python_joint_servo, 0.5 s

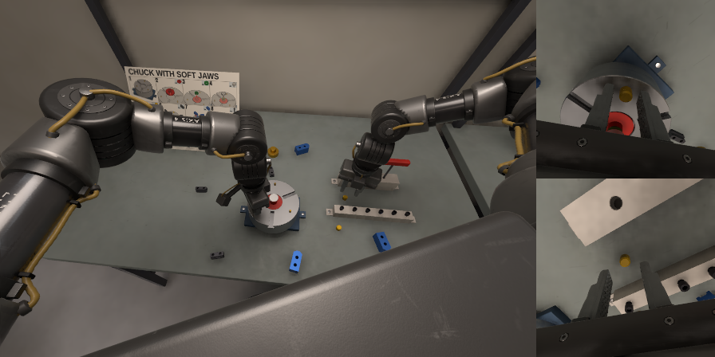R joints 89 57 -124 113 -58 -14 1, 405 -398 879, 0 0 -100, -62 -78 0, 36. L joints 88 -13 -111 87 -69 -1 108, 422 -74 920, 0 -1 -100, 99 13 0, 31. Torso joints 827. Base. Head -17 56. Camera 119 -22 1511, 54 -17 -83, -30 -96 0
right.servo_j([1.553, 0.994, -2.163, 1.977, -1.005, -0.241, 0.017])
right.gripper.move(0.036)
left.servo_j([1.536, -0.226, -1.938, 1.521, -1.205, -0.021, 1.882])
left.gripper.move(0.031)
torso.move(0.827)
base.move(0.000, 0.000, 0.000)
head.move(-0.301, 0.970)

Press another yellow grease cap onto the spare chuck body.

right.servo_j([1.550, 0.993, -2.157, 1.976, -1.004, -0.245, 0.019])
left.servo_j([1.611, -0.121, -1.922, 1.577, -1.209, 0.039, 1.762])
torso.move(0.825)
